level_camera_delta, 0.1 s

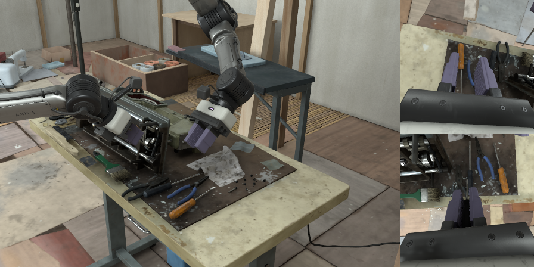R -159 443 921, 51 74 45, 70 -5 -71, 11. L -5 458 913, -55 67 -49, -67 0 74, 28. Camera 640, 0 43 90, 100 -1 0

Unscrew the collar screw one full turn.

R457497531499497499490 L500500500
